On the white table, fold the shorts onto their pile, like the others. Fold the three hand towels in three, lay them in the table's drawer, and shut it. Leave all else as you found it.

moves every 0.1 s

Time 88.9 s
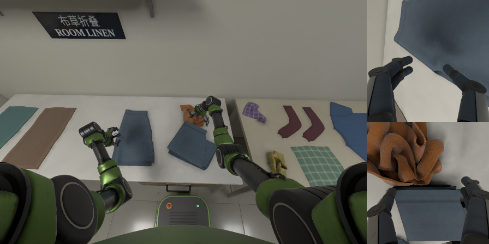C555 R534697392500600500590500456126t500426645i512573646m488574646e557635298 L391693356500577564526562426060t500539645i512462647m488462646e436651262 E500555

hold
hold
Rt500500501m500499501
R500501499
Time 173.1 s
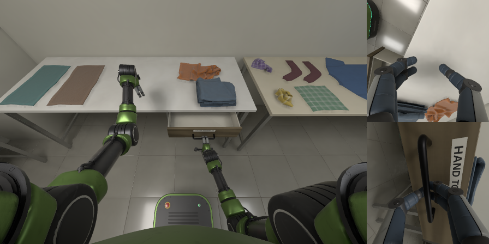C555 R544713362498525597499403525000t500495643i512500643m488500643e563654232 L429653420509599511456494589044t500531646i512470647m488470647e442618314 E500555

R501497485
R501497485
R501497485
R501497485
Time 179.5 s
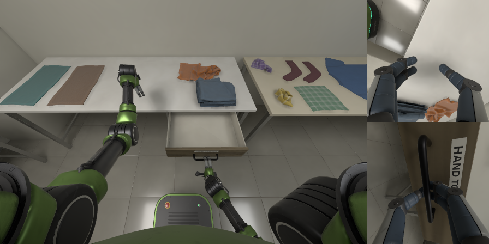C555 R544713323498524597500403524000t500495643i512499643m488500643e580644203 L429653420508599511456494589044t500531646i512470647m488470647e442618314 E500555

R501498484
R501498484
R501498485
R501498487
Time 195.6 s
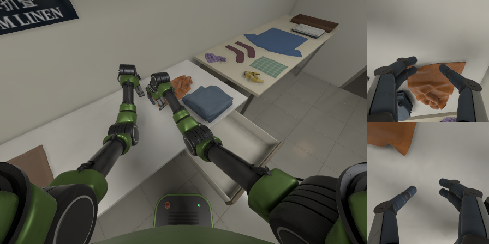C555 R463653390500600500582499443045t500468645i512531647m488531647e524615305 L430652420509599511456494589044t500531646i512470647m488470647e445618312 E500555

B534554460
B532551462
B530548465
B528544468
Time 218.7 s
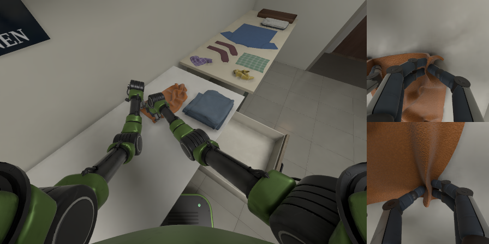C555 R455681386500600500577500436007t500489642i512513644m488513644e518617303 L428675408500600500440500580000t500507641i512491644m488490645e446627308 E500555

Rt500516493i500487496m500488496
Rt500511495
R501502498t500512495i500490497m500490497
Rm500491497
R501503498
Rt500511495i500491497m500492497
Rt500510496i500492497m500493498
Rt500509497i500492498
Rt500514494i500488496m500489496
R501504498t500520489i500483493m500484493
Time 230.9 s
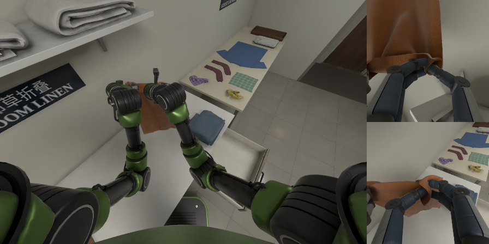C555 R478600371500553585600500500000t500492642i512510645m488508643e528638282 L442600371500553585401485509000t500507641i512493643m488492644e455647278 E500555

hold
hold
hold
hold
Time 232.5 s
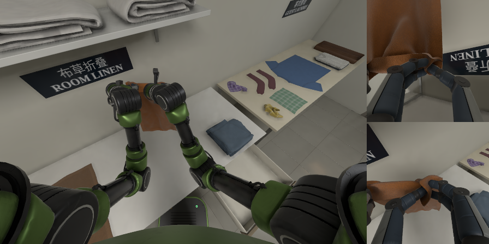C555 R478600371500553585600500500000t500492642i512509644m488507643e529638282 L442600370500553585401485509000t500507641i512493643m488492644e456647279 E500555

B496485584
Li500516493 B497485584
B497485583
B497486581
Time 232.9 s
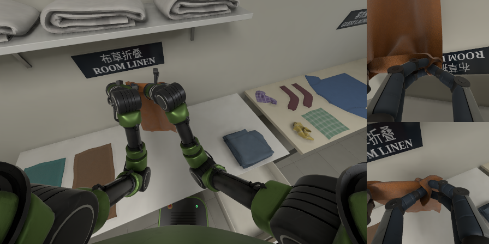C555 R478600371500553585600500500000t500491642i512509644m488507643e529638282 L442600371500553585401485509000t500508642i512494643m488492644e456647280 E500555

Lm500518491 B496487577
Lt500478487 B496488572
Rt500522487 B497488566
B497489559
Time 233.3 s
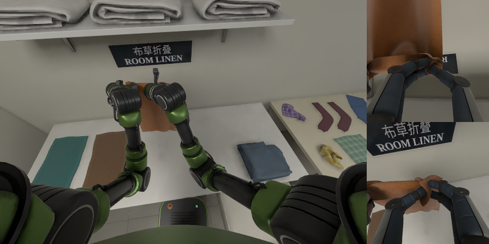C555 R478600371500553585600500500000t500491642i512509644m488506643e529638282 L442600371500553585401485509000t500508642i512494643m488493644e456647279 E500555

B497491551
B498493542
B499495532
B499496521
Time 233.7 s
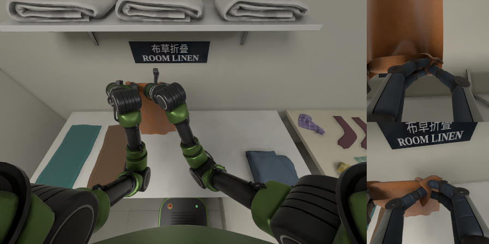C555 R478600371500553585600500500000t500491642i512509644m488506643e528638282 L442600371500553585402485509000t500508642i512494643m488493644e455647278 E500555

B499498510
hold
hold
hold
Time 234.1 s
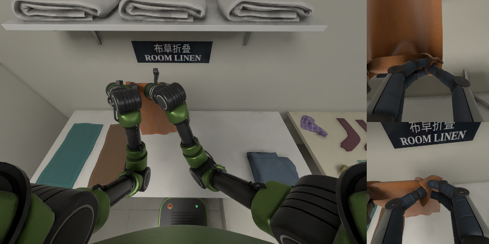C555 R478600371500553585600500500000t500491642i512509644m488506643e528638282 L442600371500553585401485509000t500508642i512494643m488493644e455647278 E500555

hold
hold
hold
hold
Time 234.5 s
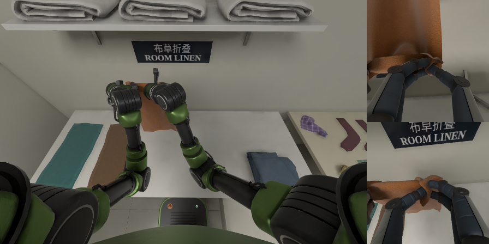C555 R478600371500553585600500500000t500491642i512509644m488506643e528638282 L442600371500553585401485509000t500508642i512494643m488493644e455647278 E500555

hold
hold
hold
hold
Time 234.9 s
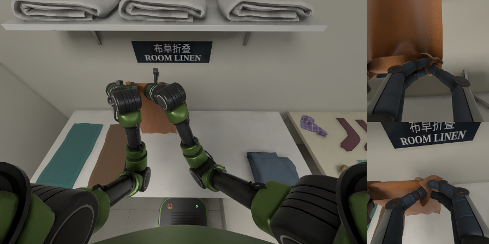C555 R478600371500553585600500500000t500491642i512509644m488506643e528638282 L442600371500553585401485509000t500508642i512494643m488493644e455647278 E500555

hold
hold
hold
hold
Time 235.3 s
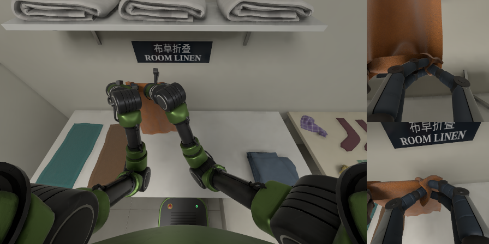C555 R478600371500553585600500500000t500491642i512509644m488506643e528638282 L442600371500553585401485509000t500508642i512494643m488493644e455647278 E500555

hold
hold
hold
hold
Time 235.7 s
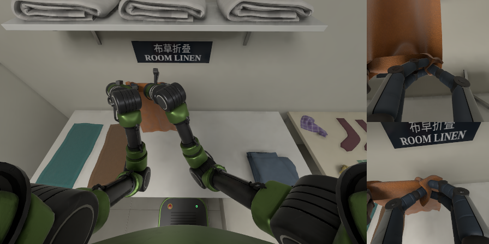C555 R478600371500553585600500500000t500491642i512509644m488506643e528638282 L442600371500553585401485509000t500508642i512494643m488493644e455647278 E500555

hold
hold
hold
hold
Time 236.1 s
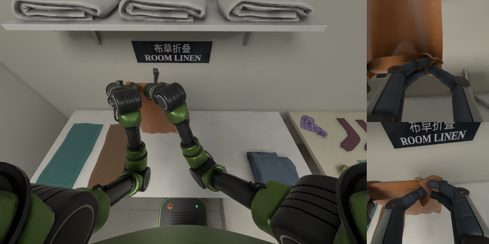C555 R478600371500553585600500500000t500491642i512509644m488506643e528638282 L442600371500553585401485509000t500508642i512494643m488493644e455647278 E500555

hold
hold
hold
hold
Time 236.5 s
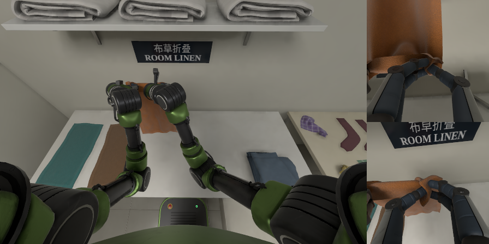C555 R478600371500553585600500500000t500491642i512509644m488506643e528638282 L442600371500553585401485509000t500508642i512494643m488493644e455647278 E500555

hold
hold
hold
hold
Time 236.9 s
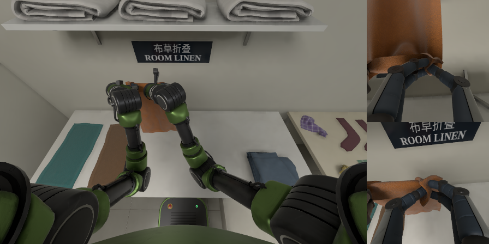C555 R478600371500553585600500500000t500491642i512509644m488506643e528638282 L442600371500553585401485509000t500508642i512494643m488493644e455647278 E500555

hold
hold
hold
hold
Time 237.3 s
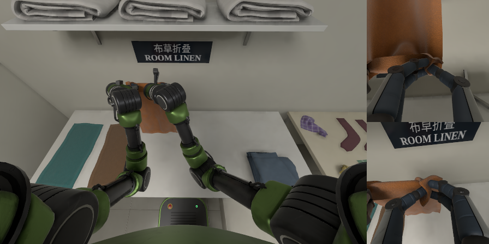C555 R478600371500553585600500500000t500491642i512509644m488506643e528638282 L442600371500553585401485509000t500508642i512494643m488493644e455647278 E500555

hold
hold
hold
hold
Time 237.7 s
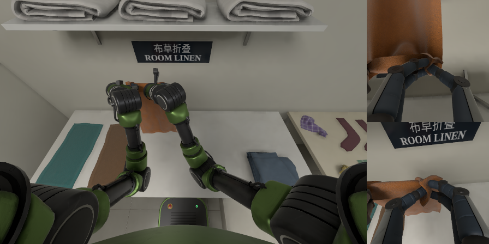C555 R478600371500553585600500500000t500491642i512509644m488506643e528638282 L442600371500553585401485509000t500508642i512494643m488493644e455647278 E500555

hold
hold
hold
hold
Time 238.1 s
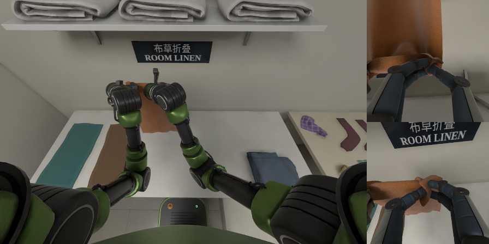C555 R478600371500553585600500500000t500491642i512509644m488506643e528638282 L442600371500553585401485509000t500508642i512494643m488493644e455647278 E500555

hold
hold
hold
hold
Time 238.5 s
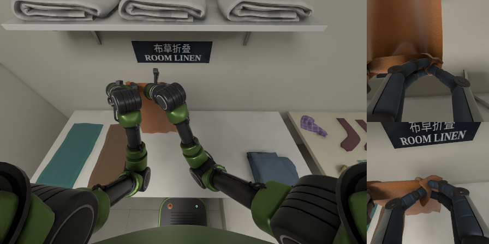C555 R478600371500553585600500500000t500491642i512509644m488506643e528638282 L442600371500553585401485509000t500508642i512494643m488493644e455647278 E500555

hold
hold
hold
hold
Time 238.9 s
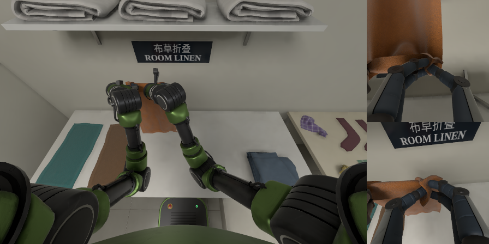C555 R478600371500553585600500500000t500491642i512509644m488506643e528638282 L442600371500553585401485509000t500508642i512494643m488493644e455647278 E500555

R505499503 L505499503
R510499508 L510499508
R517500517 L517500516
R523501524500499500500 L524501523500499500500
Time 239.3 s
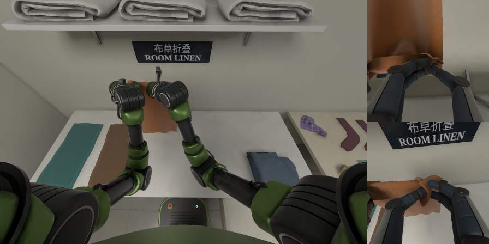C555 R480600374500553585600500500000t500491642i512509644m488506643e530638284 L445600374500553585401485509000t500508642i512494643m488493644e456646279 E500555

R529503531 L530503529
R534505535 L535504534
R538507537500499500500 L538506536500499500500
R539508537 L540508536
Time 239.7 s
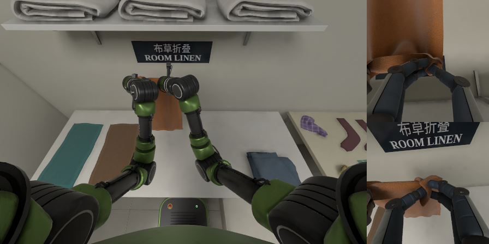C555 R490602385499553585600500501000t500491642i512509644m488506643e534638288 L455601384499553585401485508000t500508642i512494643m488493644e461643284 E500555

R540510536 L540510535500498500500
R540511536501499500500 L541511535
R540513535 L541513534
R540515534 L540516533
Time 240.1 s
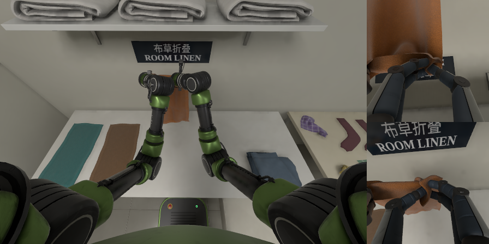C555 R502605397498553585600500502000t500491642i512509644m488506643e541637292 L467605396497553585401485506000t500508642i512494643m488493644e466640289 E500555

R539520531 L538520531
R536525526 L536525526
R526532510499499500500 L526531510500500500500
R516536492 L516536491499500500500
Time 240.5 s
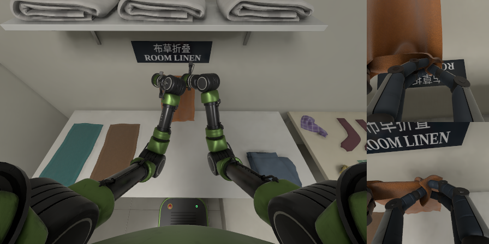C555 R512614404498553584600500503000t500491642i512509644m488506643e547638292 L478614403497553584401485506000t500508642i512494643m488493644e470637290 E500555

R507536473498500500500 L506537473
R502533461498500500500 L502534461498500500500
R500532455 L500533456
R500533454497500500500 L500532455497500500500
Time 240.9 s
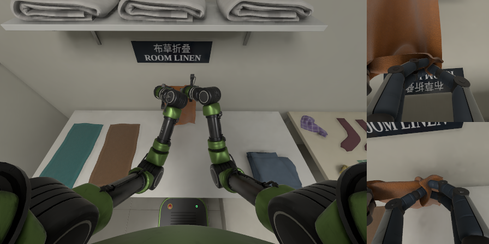C555 R514625393497555583600500503000t500491642i512509644m488506643e550645282 L479625393497555584401485506000t500508642i512494643m488493644e469644281 E500555

R501535456496500500500 L501534457496500500500
R502536459495500500500 L501536458494500500500
R502537460494500499500 L501537459494500500500
R501537460493500499500 L501538459493500500500
